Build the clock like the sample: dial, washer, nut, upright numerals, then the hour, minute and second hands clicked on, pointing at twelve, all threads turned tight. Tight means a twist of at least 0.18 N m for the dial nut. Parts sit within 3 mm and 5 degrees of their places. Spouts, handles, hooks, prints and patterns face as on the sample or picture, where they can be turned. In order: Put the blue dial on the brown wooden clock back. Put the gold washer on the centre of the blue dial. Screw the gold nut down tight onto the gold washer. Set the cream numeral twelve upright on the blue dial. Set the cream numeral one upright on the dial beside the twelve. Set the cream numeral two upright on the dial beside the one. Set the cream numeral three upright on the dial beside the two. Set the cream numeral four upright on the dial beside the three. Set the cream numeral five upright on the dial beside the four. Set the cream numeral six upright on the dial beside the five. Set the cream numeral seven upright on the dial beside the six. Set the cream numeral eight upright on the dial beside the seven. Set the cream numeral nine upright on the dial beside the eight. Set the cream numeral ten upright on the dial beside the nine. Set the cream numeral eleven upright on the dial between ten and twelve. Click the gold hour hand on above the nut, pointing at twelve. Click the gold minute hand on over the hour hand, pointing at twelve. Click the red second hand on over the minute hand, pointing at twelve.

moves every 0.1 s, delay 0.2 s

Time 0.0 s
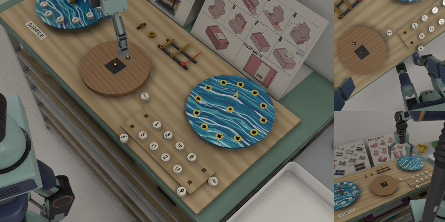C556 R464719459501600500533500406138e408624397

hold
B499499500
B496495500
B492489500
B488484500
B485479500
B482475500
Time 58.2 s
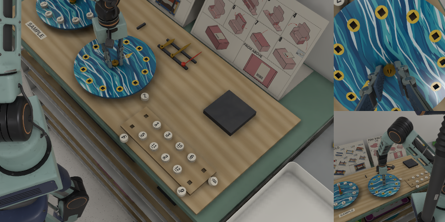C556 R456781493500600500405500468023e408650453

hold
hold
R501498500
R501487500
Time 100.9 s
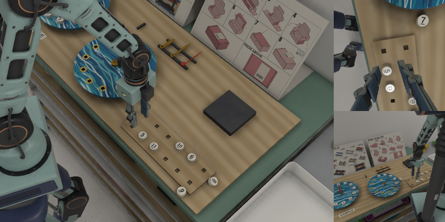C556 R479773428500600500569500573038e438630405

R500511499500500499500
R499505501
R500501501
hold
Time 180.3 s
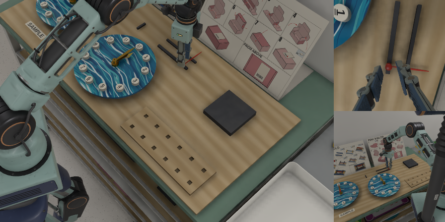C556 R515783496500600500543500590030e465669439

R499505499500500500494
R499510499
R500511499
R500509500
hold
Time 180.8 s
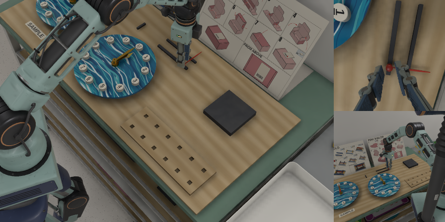C556 R514784496500600500543500590024e465669439

R499503499
hold
hold
R499503500499500501476
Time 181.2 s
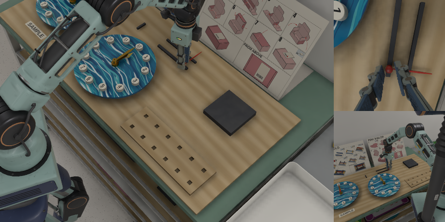C556 R515786496500600500543499590024e466670440

hold
hold
R499503498500500500500
hold
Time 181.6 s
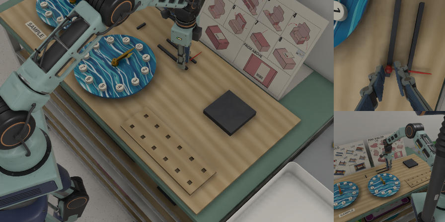C556 R515786496500600500543500590019e466671440

hold
R500500499
R500495499
R497485499
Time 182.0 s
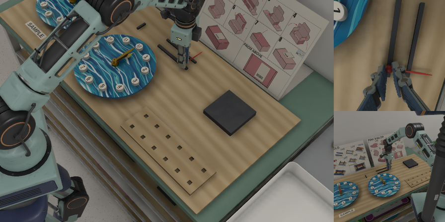C556 R515786496501600501543499590014e466670440

R491475500
R479470499
R463469498
R450474497
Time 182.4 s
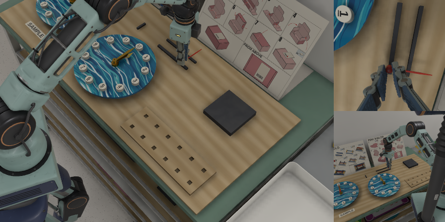C556 R513781495500600501543499590014e464666438

R445481497
R443488497
R443493496
R442497496
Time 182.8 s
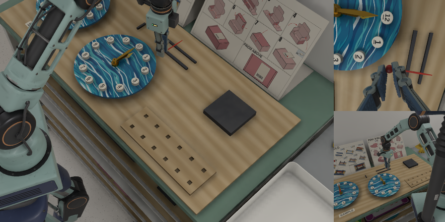C556 R493770495501600501543499590014e452651434

R441500496e471484500
R449505497
R459510498
R474512498
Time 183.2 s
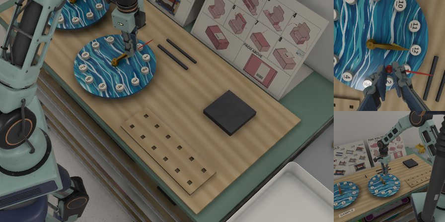C556 R468768493501600501543499590014e440642433

R489510499
R498506500
hold
hold
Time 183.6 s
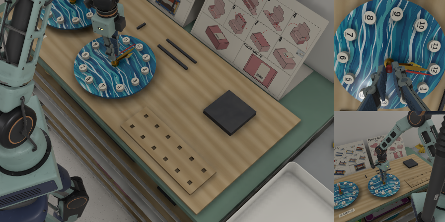C556 R456772493500600500543500590014e435641434

R500500500
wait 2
R500501499499499500500
R501502499499498500500
R501503500
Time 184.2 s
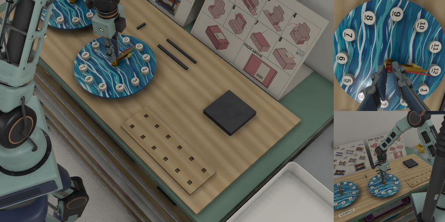C556 R456773493500600500543500590014e435641435

R500504500
R500504500
R500503500
R500502500
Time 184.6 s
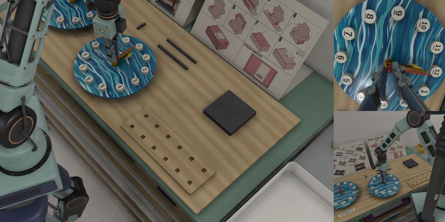C556 R456774493500600500541500591014e436642435

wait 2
R500505500
R500509500
R499512499
R499515499500500500500
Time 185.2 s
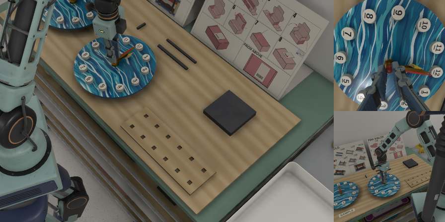C556 R456775493500600500541500591014e436642436

R499515499
R500514499
R500507500
R500501500
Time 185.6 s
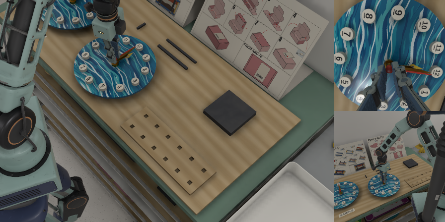C556 R456775493501600501542498591014e436642436

R500500500
hold
hold
R500500500500500501540
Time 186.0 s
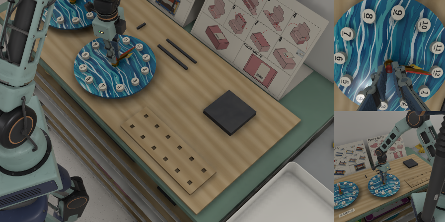C556 R456775493501600500541499591014e436642436

R500500500500500501540
R500500500499500500540
R500501501499500500540
R500501501500500500540
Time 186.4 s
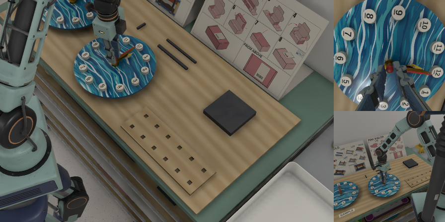C556 R456775492500600500542500591024e436642435

R500501501500500500540
R500500500500500500540
R500500500500500500540
R500500500500500500540
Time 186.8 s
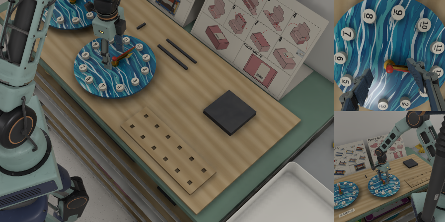C556 R456775493500600500542500591080e436642436

R500500500500500500537
hold
hold
hold
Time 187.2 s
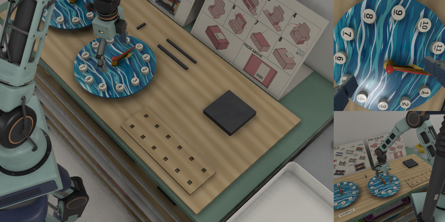C556 R456775493500600500542500591136e436642436

hold
R500497500
R500490500
R500483500
R500477499
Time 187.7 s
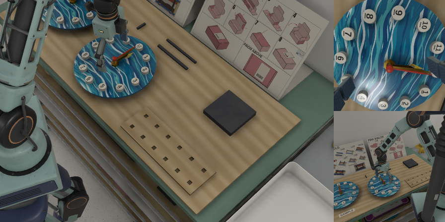C556 R456774493500600500542500591138e436642436

R500470498
R498462495
R495458490
R492459484
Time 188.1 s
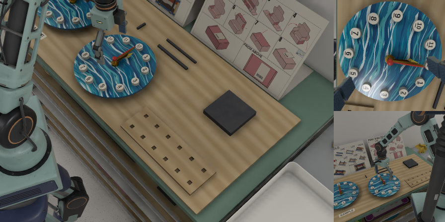C556 R456763492501600500542500591138e433638430

R492467481
R492475482
R493484486
hold
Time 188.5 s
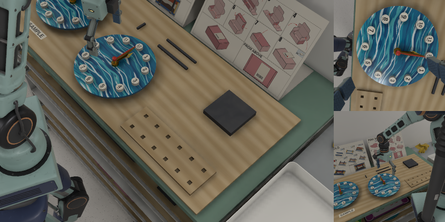C556 R453747485501600500542499591138e426630418

hold
hold
hold
hold
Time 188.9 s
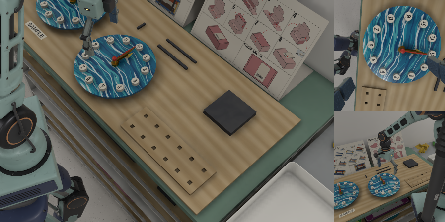C556 R451744482500600500542500591138e423628414

hold
hold
hold
hold
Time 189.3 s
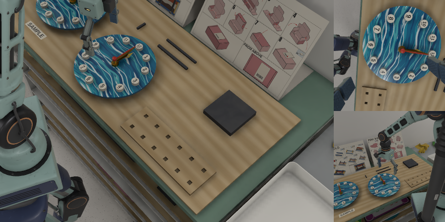C556 R451744482500600500542500591138e423628414

hold
hold
hold
hold
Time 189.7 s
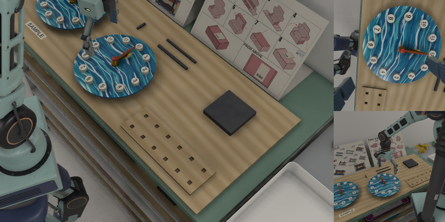C556 R451744482500600500542500591138e423628414

done
